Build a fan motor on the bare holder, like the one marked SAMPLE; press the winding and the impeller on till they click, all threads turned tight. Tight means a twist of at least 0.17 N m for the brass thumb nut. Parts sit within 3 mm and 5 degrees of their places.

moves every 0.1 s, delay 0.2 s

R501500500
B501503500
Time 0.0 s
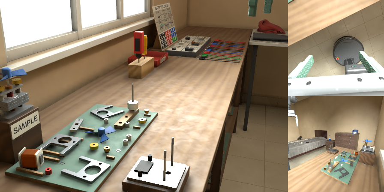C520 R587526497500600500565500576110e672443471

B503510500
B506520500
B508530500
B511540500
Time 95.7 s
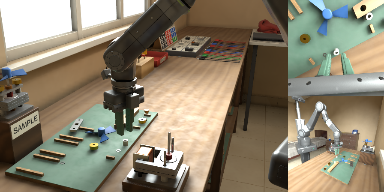C520 R485604455500600500571500570023e539474430

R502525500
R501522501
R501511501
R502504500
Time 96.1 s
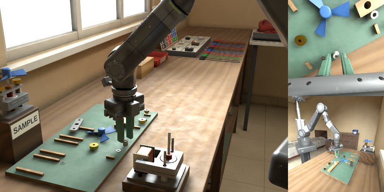C520 R486611455500600500571500570023e535477431

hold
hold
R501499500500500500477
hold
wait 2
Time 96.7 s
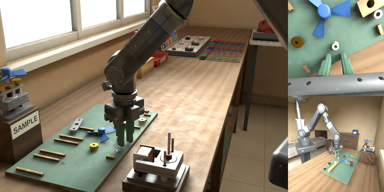C520 R486613455500600500571500570023e534479431

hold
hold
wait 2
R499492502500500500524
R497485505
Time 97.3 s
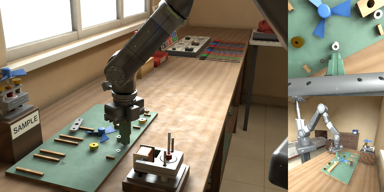C520 R486613455500600500571500570000e534479431

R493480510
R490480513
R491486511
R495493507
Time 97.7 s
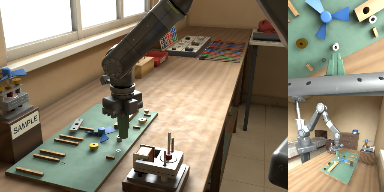C520 R484608457500600500571500570000e536477432

R498497503
hold
hold
R501513500
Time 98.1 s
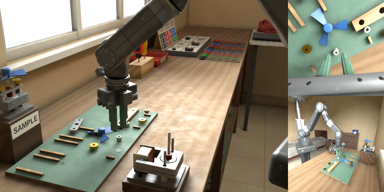C520 R481604461500600500571500570024e536477434

R501525500
R501523500
R501511500
R502504500
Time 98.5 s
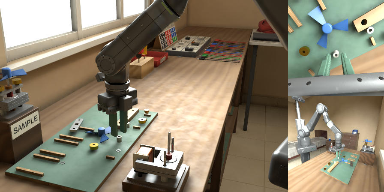C520 R481610461500600500571500570024e533480434

hold
hold
R501499500500500500476
hold
